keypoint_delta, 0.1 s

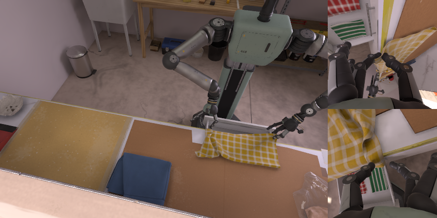R 288 1120 725, -14 79 -60, -91 14 39, 34, tips 0 -27 145, 23 103 129, 0 25 146, -23 102 129. L 688 1095 629, -58 77 -29, -19 -46 -87, 0, tips 0 7 145, 23 -77 145, 0 -9 148, -23 -77 146. Base. Camera 1979, 0 79 61, 100 -1 0

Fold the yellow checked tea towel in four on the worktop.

R500503499504499497496500499t500500500i500501499m500500500r500500500 L500500500t500488495i500500500m500521490r500500500 B500500500
